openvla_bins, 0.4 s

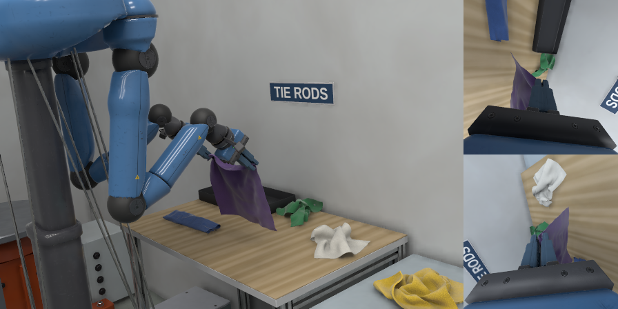R 60 29 1630, 62 55 56, -50 83 -26, 10. L -88 0 1823, 62 55 56, 49 -83 26, 2. Base. Camera 1544, -9 -97 -22

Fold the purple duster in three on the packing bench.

128 128 128 128 128 128 14 128 128 127 128 128 128 0 57 115 128
